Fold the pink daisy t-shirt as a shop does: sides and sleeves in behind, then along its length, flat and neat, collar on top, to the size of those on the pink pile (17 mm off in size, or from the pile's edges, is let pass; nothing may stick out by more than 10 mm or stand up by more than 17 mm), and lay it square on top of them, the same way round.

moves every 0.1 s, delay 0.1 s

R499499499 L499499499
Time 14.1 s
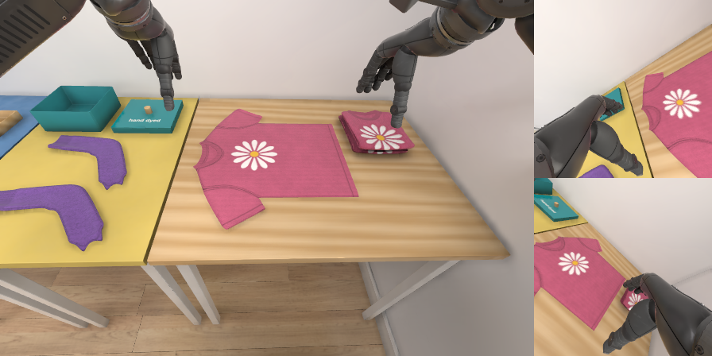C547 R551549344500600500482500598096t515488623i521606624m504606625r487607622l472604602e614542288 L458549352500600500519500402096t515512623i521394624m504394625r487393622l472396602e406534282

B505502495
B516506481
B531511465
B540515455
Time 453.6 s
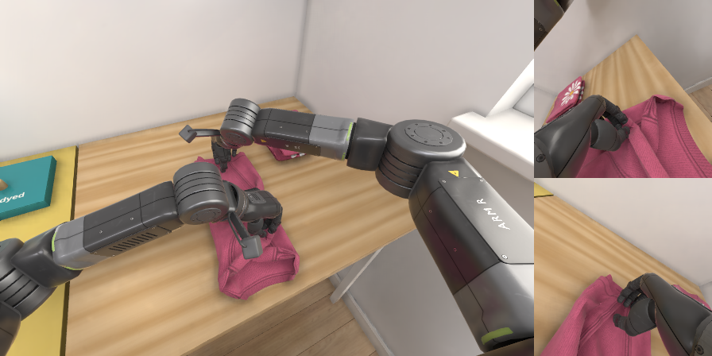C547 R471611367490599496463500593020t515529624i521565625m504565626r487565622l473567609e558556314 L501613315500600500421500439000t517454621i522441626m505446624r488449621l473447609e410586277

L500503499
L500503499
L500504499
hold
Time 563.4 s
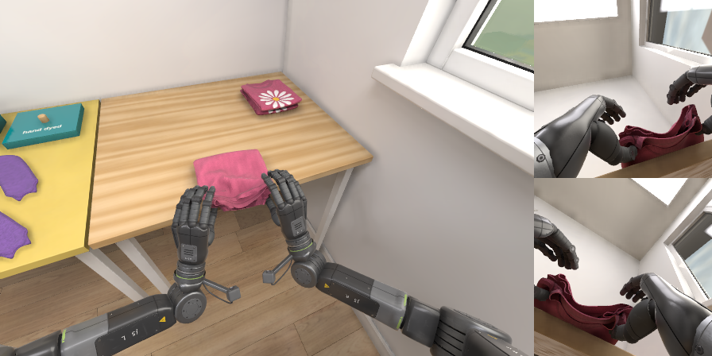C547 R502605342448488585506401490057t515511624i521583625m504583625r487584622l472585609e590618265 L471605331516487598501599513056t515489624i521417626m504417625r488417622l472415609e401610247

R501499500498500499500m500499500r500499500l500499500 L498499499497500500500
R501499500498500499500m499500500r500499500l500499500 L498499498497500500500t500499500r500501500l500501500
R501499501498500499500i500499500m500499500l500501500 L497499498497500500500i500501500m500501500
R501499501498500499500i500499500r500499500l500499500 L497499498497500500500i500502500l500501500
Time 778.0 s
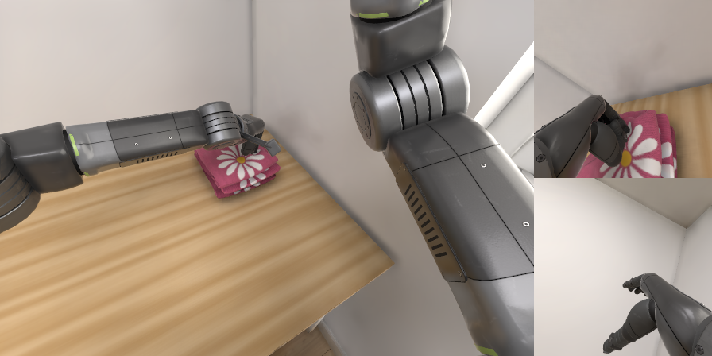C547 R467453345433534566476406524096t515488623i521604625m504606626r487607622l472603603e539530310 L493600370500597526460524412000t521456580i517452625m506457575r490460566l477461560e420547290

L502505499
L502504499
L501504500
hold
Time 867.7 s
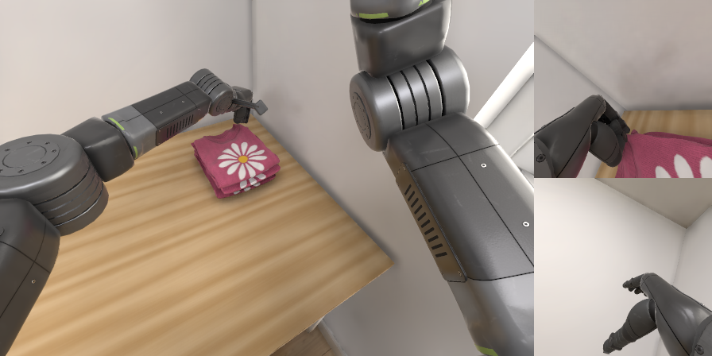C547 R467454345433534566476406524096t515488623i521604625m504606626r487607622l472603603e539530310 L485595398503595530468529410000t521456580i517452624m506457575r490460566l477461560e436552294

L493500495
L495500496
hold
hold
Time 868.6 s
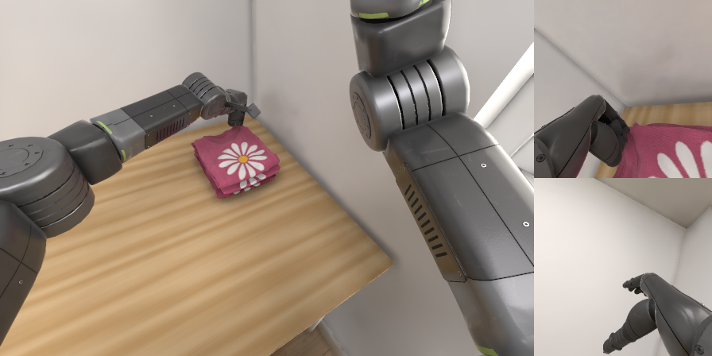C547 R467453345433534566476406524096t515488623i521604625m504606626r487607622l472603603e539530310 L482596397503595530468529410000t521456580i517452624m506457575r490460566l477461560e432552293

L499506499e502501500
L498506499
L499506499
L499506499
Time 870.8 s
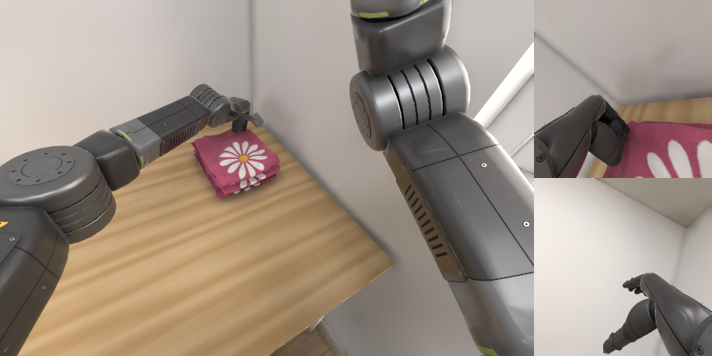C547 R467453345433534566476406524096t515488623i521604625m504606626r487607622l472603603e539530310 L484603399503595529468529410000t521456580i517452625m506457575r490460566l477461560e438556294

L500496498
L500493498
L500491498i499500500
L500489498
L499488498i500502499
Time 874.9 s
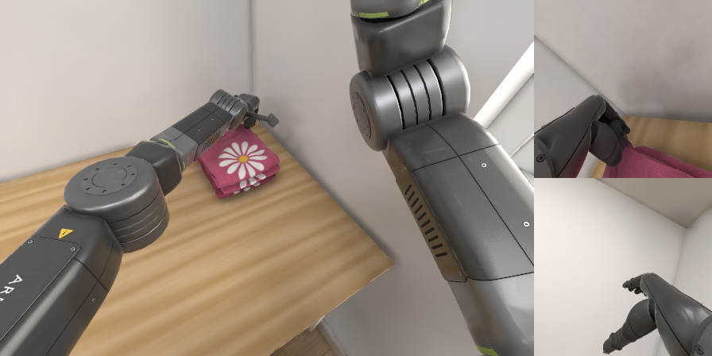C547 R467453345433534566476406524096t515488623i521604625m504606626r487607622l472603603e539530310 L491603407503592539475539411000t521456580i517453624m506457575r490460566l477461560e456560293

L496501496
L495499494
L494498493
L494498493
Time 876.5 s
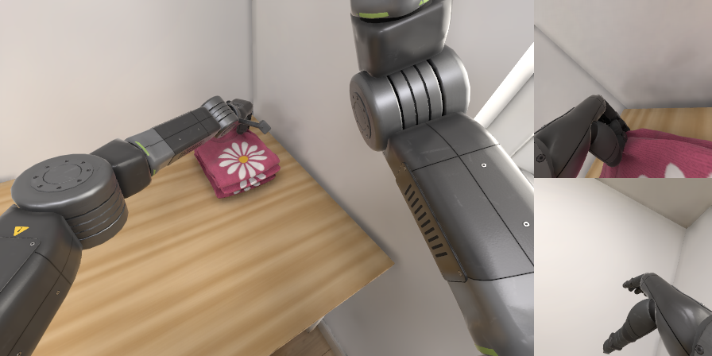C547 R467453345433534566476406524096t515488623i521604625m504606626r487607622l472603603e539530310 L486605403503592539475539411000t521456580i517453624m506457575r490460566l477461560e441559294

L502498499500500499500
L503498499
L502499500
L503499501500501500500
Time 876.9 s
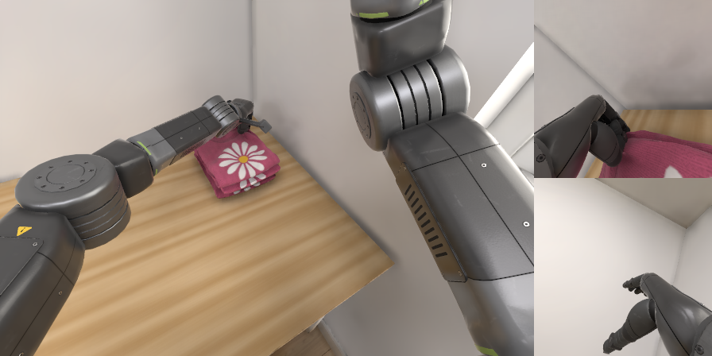C547 R467453345433534566476406524096t515488623i521604625m504606626r487607622l472603603e539530310 L487605403504592539476539411000t521456580i517453624m506457575r490460566l477461560e442559294

L504498501
L505498500
L504497501
L505498501
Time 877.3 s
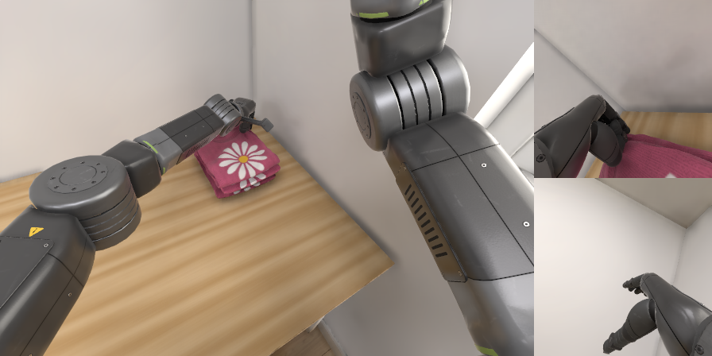C547 R467453345433534566476406524096t515488623i521604625m504606626r487607622l472603603e539530310 L488605404504592539475539411000t521456580i517453624m506457575r490460566l477461560e446559294

L505497502
L504497501
L503496500
L502493499
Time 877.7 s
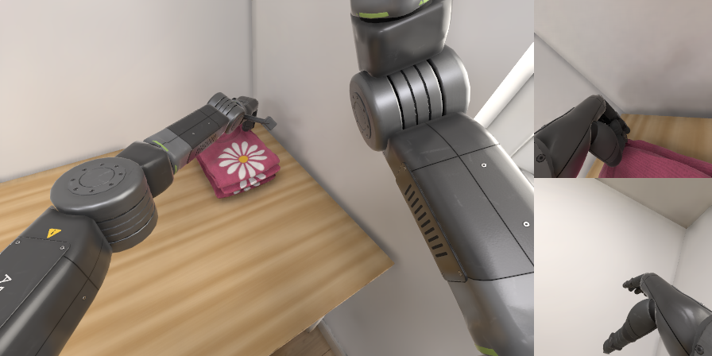C547 R467453345433534566476406524096t515488623i521604625m504606626r487607622l472603603e539530310 L490604406504592539475539411000t521456580i517453624m506457575r490460566l477461560e451560293

L501489498
L501485498
L500483497
L499483496
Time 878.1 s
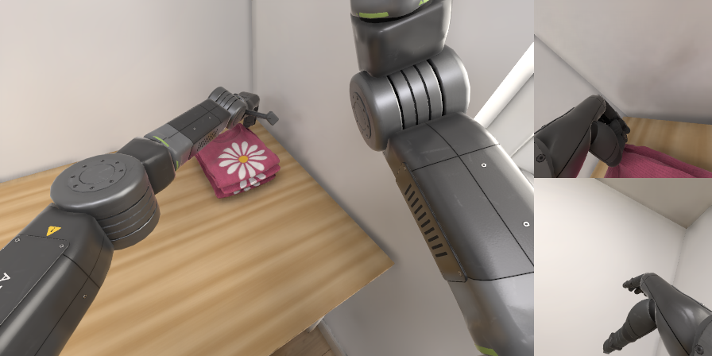C547 R467453345433534566476406524096t515488623i521604625m504606626r487607622l472603603e539530310 L491600406504592539475539411000t521456580i517453624m506457575r490460566l477461560e452558293

L498484494
L496486492499502500500
L493487490499503500500
L490486488498505500500
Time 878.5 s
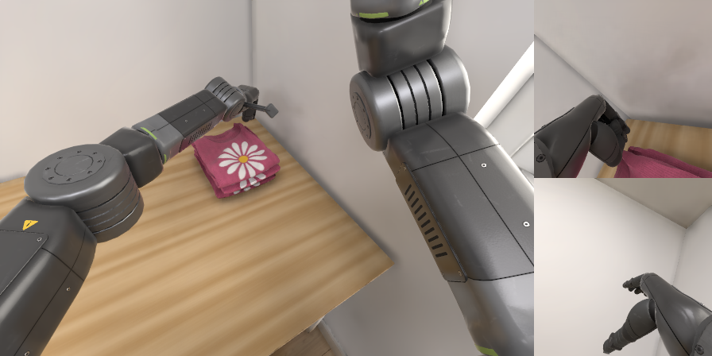C547 R467453345433534566476406524096t515488623i521604625m504606626r487607622l472603603e539530310 L490595405505592538474538411000t521456580i517453624m506457575r490460566l477461560e447555294

L488486487498505500500
L487488486498506500500
L488489486498506500500
L487490486497506500500
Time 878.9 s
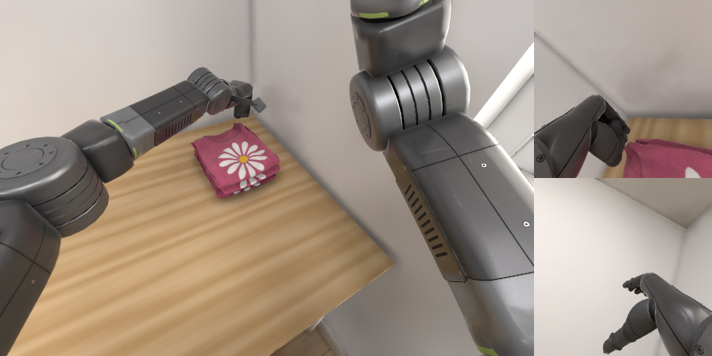C547 R467453345433534566476406524096t515488623i521604625m504606626r487607622l472603603e539530310 L486591400507593536467536413000t521456580i517453624m506457575r490460566l477461560e437552294

L488490486497506500500
L488492487498506500500
L490493488498505500500
L493495492
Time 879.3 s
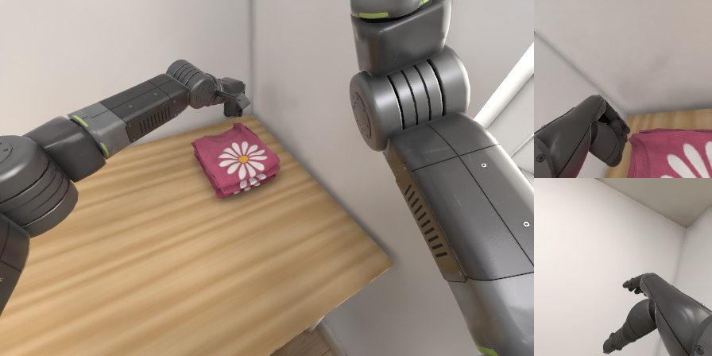C547 R467453345433534566476406524096t515488623i521604625m504606626r487607622l472603603e539530310 L481588395509594532461533414000t521456580i517453624m506457575r490460566l477461560e427551292

hold
hold
hold
hold
hold
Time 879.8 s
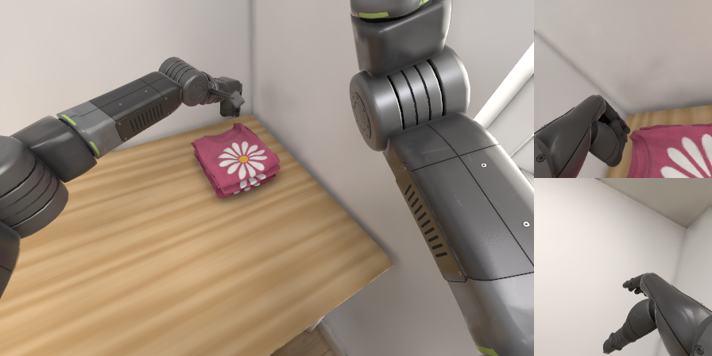C547 R467453345433534566476406524096t515488623i521604625m504606626r487607622l472603603e539530310 L480587394510594531459532415000t521456580i517453624m506457575r490460566l477461560e425551291

L495499496501501500500
L489500494502502499500
L483500492503503498500
L482500491503503498500
L481500491503503498500e477504491
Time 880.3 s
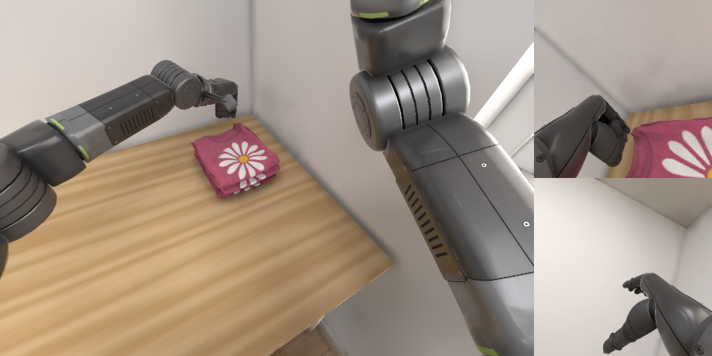C547 R467453345433534566476406524096t515488623i521604625m504606626r487607622l472603603e539530310 L477587393512594533458535416000t521456580i517453624m506457575r490460566l477461560e420552290

L481501491503504498500
L480501490504504497500
L480502490504504497500
L478502490504504497500
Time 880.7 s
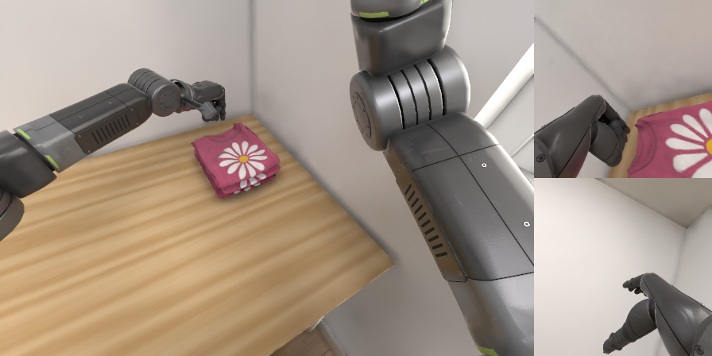C547 R467453345433534566476406524096t515488623i521604625m504606626r487607622l472603603e539530310 L469588390516592536455540420000t521456580i517453624m506457575r490460566l477461560e410554286

L479502490504505496500
L478503489505505496500
L479503489505505496500
L479504489505505496500
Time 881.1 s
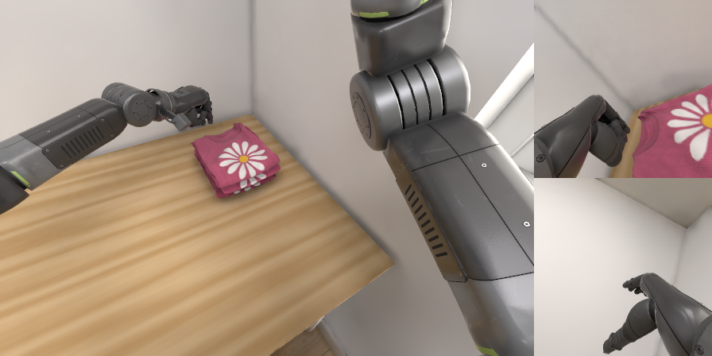C547 R467453345433534566476406524096t515488623i521604625m504606626r487607622l472603603e539530310 L461589386523589541453546425000t521456580i517453624m506457575r490460566l477461560e402559281

L479505489506506495500
L478507488507507494500
L477508488507507493500
L478509488507507494500
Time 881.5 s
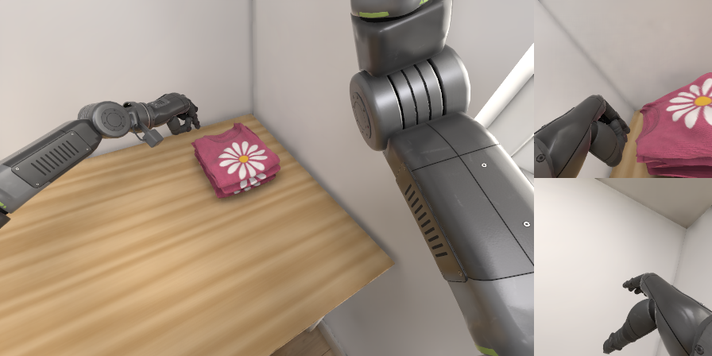C547 R467453345433534566476406524096t515488623i521604625m504606626r487607622l472603603e539530310 L454591383530584545451554432000t521456580i517453624m506457575r490460566l477461560e395568274

L480510490507506494500
L486510492506505495500
L490510494504504497500
L496510497e504510498
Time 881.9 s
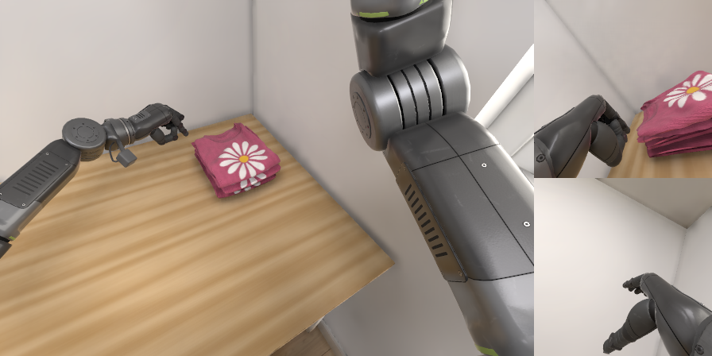C547 R467453345433534566476406524096t515488623i521604625m504606626r487607622l472603603e540530310 L445595379542576549451565442000t521456580i517453624m506457575r490460566l477461560e394580268

L499512499501501500500e504507499
L502514499e505507500
L502514499e506508500
L501511499e505507500
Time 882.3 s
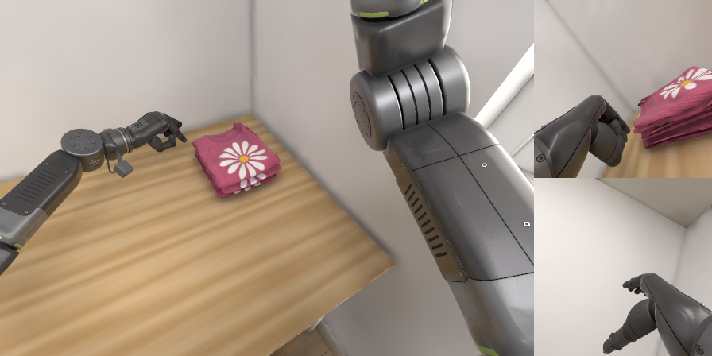C547 R467453345433534566476406524096t515488623i521604625m504606626r487607622l472603603e540530310 L444600379544575550450567445000t521456580i517453624m506457575r490460566l477461560e395584267

L501509499e505506500
L502505500e504504501
L504502501e504502502
L505501502e505501504
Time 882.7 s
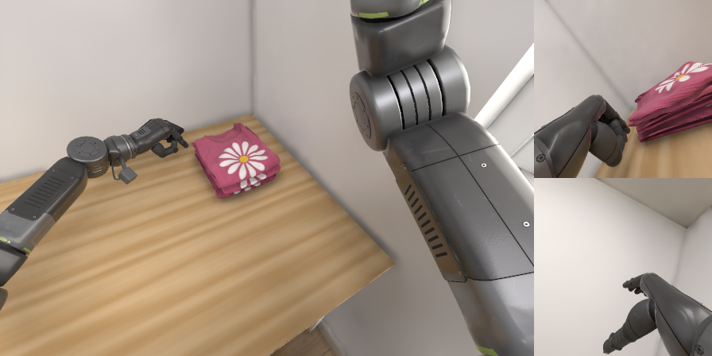C547 R467453345433534566476406524096t515488623i521604625m504606626r487607622l472603603e540530310 L444604379544575550450567445000t521456580i517453624m506457575r490460566l477461560e397587267

L507500502e506500504
L508499503e506500505
L507499502e505500505
L506499502e505500505
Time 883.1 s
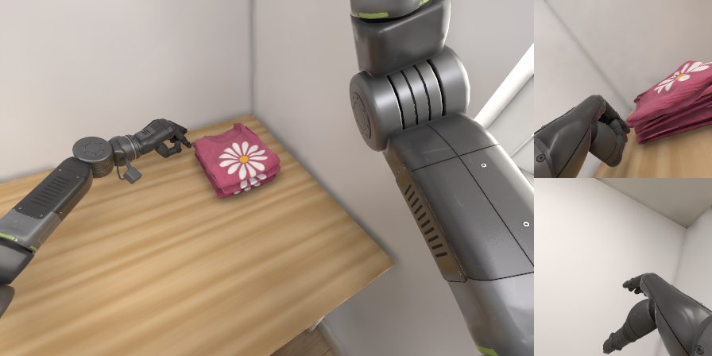C547 R467453345433534566476406524096t515488623i521604625m504606626r487607622l472603603e540530310 L446605380544575550450567445000t521456580i517453624m506457575r490460566l477461560e398587268

L506498502e505499504
L506498502e505499504
L505498501e504500503
L504498501e503500503
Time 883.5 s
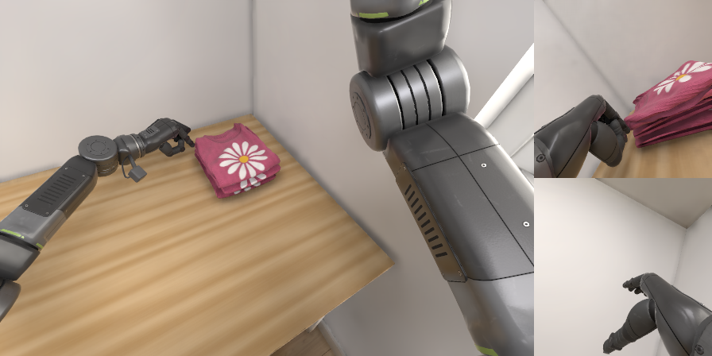C547 R467453345433534566476406524096t515488623i521604625m504606626r487607622l472603603e540530310 L448605381544575550450567445000t521456580i517453624m506457575r490460566l477461560e399587269

L504498501e503500502
L504499500e503500502
L503499500e503500502
Le502500502
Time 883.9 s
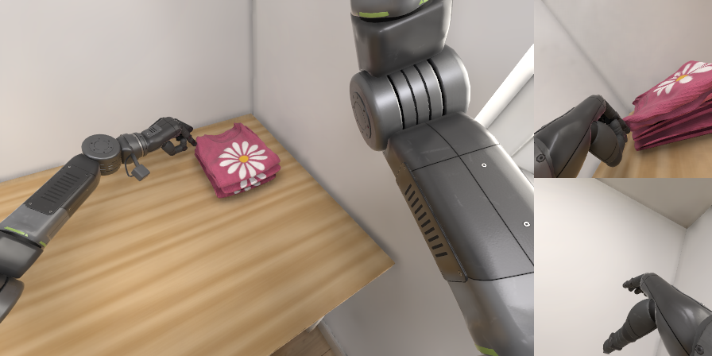C547 R467453345433534566476406524096t515488623i521604625m504606626r487607622l472603603e540530310 L450605382544575550450567445000t521456580i517453624m506457575r490460566l477461560e400586270

hold
hold
L501498499
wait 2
L499499498
L497499497
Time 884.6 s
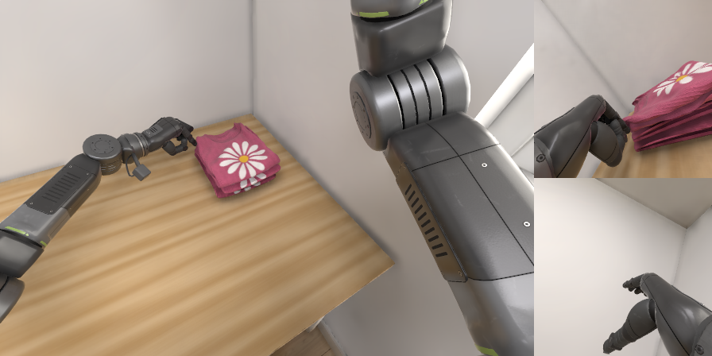C547 R467453345433534566476406524096t515488623i521604625m504606626r487607622l472603603e540530310 L450605382544575550450567445000t521456580i517453624m506457575r490460566l477461560e400586270

L496498496
L495498496500500499500
L495497496
L494497496
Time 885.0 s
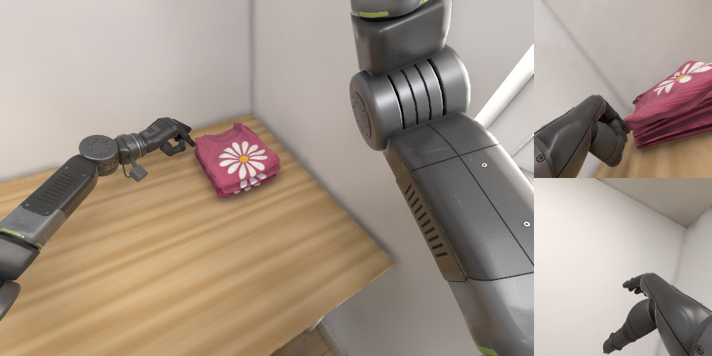C547 R467453345433534566476406524096t515488623i521604625m504606626r487607622l472603603e540530310 L448604381544574550450567445000t521456580i517453624m506457575r490460566l477461560e399586269

L495496495
L494496495
L495495494
L494493494
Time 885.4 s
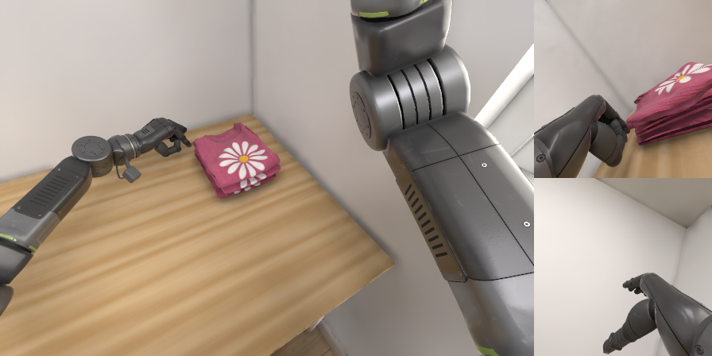C547 R467453345433534566476406524096t515488623i521604625m504606626r487607622l472603603e540530310 L446604379545574550451567445000t521456580i517453624m506457575r490460566l477461560e397587268

L496492494
L496491495
L497492496
L498494497
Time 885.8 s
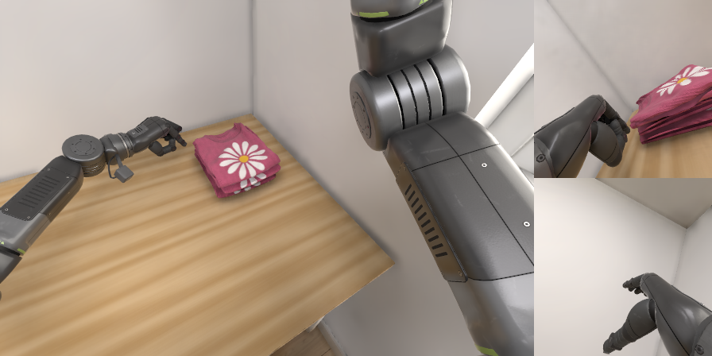C547 R467453345433534566476406524096t515488623i521604625m504606626r487607622l472603603e540530310 L443601377545574550451567444000t521456580i517453624m506457575r490460566l477461560e395586266

L500496498
hold
hold
hold
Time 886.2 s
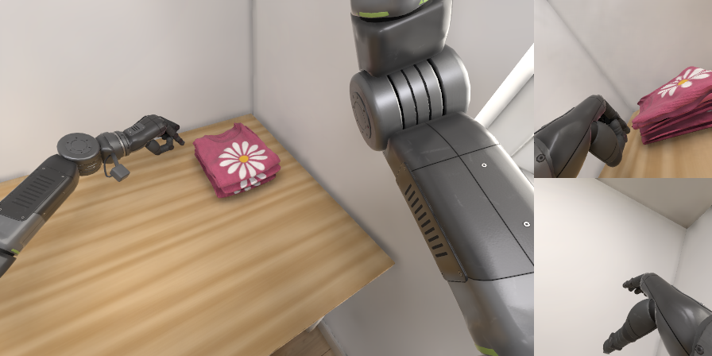C547 R467453345433534566476406524096t515488623i521604625m504606626r487607622l472603603e540530310 L443600377545574550451567445000t521456580i517453624m506457575r490460566l477461560e394585265

hold
hold
L502499500
hold
L502498500
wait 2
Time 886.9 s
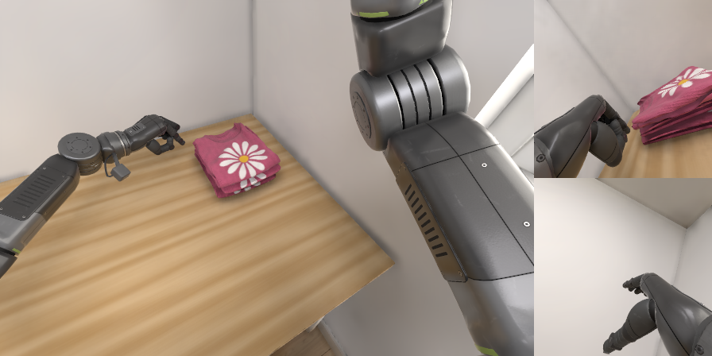C547 R467453345433534566476406524096t515488623i521604625m504606626r487607622l472603603e540530310 L443600377545574550451567444000t521456580i517453624m506457575r490460566l477461560e394585266

hold
L503495499500499501500
L504492498500498501500
L506488498499498502500
L507488498498497502500
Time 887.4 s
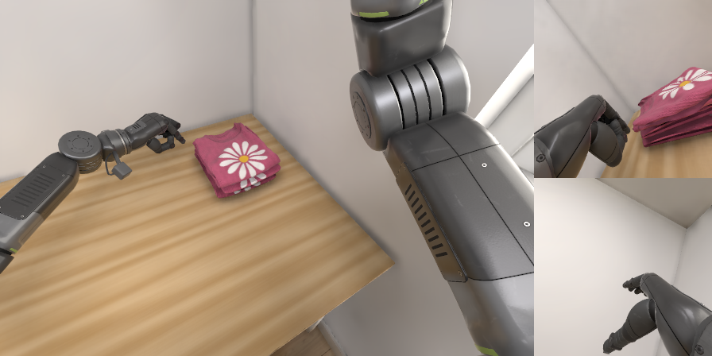C547 R467453345433534566476406524096t515488623i521604625m504606626r487607622l472603603e540530310 L444598377543575550451566444000t521456580i517453624m506457575r490460566l477461560e394584265

L509487497498497503500e492481502
L509487496498497503500e491479502
L510487496497496503500
L512489495497496503500
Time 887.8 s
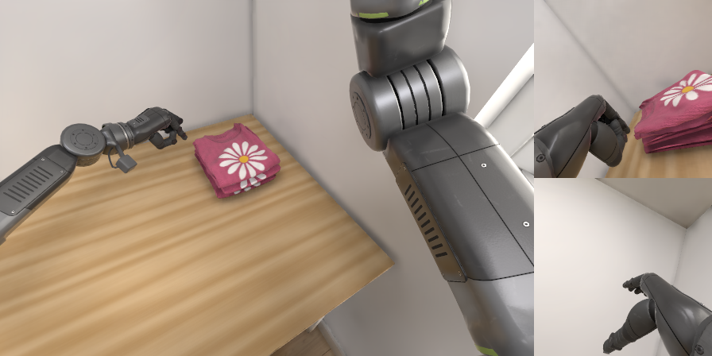C547 R467453345433534566476406524096t515488623i521604625m504606626r487607622l472603603e540530310 L446594376539578550451563440000t521456580i517453624m506457575r490460566l477461560e390578266

L513490495497495504500
L515493494496495504500
L517495492495494504500
L520497490494494504500
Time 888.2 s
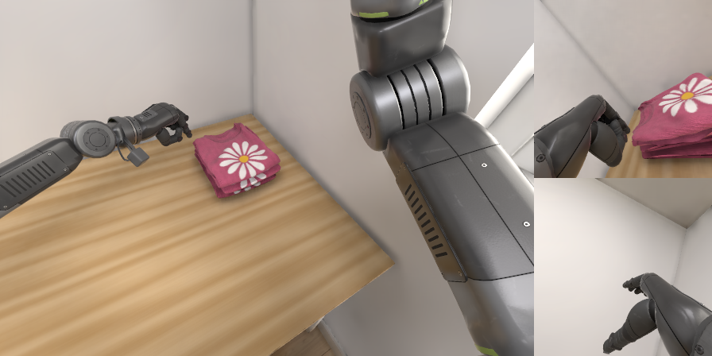C547 R467453345433534566476406524096t515488623i521604625m504606626r487607622l472603603e540530310 L451592375531582548452557434000t521456580i517453624m506457575r490460566l477461560e387567267

L525498487493493505500e505480509
L529499486492491506500e510492511
L531498485491489507500
L532498485491489507500
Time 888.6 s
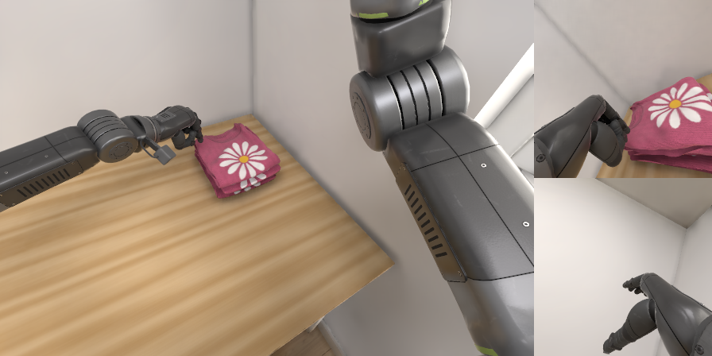C547 R467454345433534566476406524096t515488623i521604625m504606626r487607622l472603603e540530310 L460592370521588543456547424000t521456580i517453624m506457575r490460566l477461560e388559270

L532498484491489507500
L530499484492491506500
L526499484494493505500
L521501485496495504500
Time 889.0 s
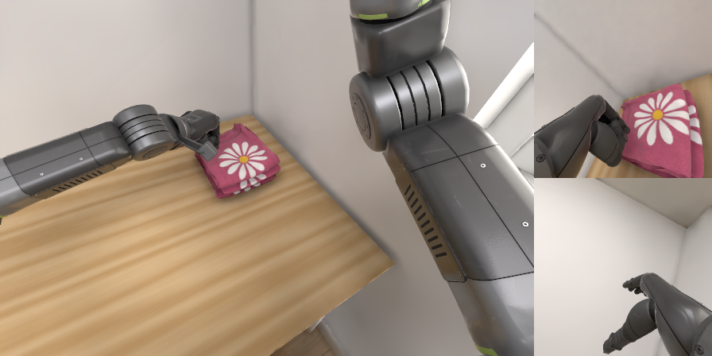C547 R467454345433534566476406524096t515488623i521604625m504606626r487607622l472603603e539530310 L471592364508594534463535414000t521456580i517453624m506457575r490460566l477461560e395559276

L516503486
L512505488
L510508489
L508510491
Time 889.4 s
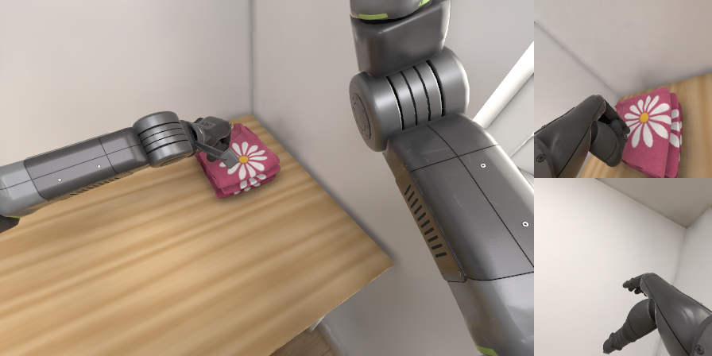C547 R467454345433534566476406524096t515488623i521604625m504606626r487607622l472603603e539530310 L476594359504595532465532412000t521456580i517453624m506457575r490460566l477461560e399559279

L507510492
L505510494
L503510496e501503500
L502509497
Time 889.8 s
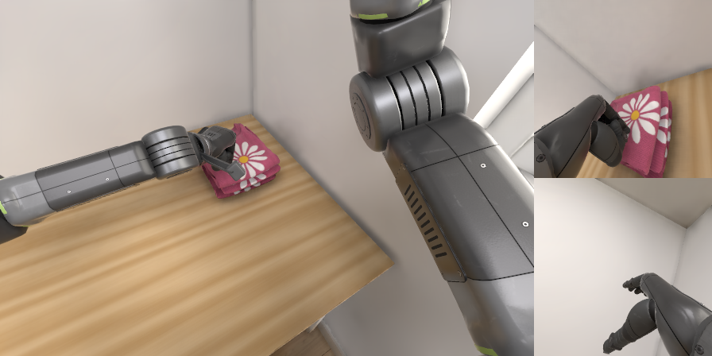C547 R467454345433534566476406524096t515488623i521604625m504606626r487607622l472603603e539530310 L478598356504595532465531412000t521456580i517453624m506457575r490460566l477461560e399562279

L501507499
L501508498
L501507499
L501505498
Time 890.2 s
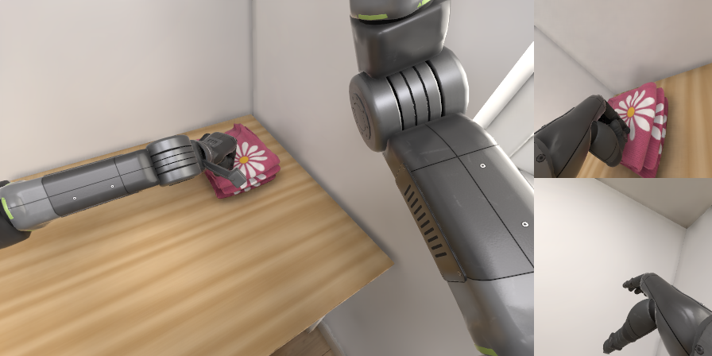C547 R467454345433534566476406524096t515488623i521604625m504606626r487607622l472603603e539530310 L479602356504595532465531412000t521456580i517453624m506457575r490460566l477461560e400564279

hold
L501501498
L501500497
L502500497i499498501
